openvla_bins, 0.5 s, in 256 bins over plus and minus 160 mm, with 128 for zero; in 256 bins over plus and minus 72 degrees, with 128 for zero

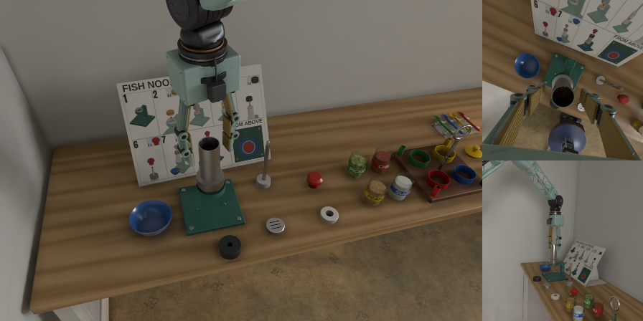R -75 -30 815, -2 70 71, 86 -35 37, 88. Camera 802, 3 -71 -70

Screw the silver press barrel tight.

128 129 128 128 128 129 69
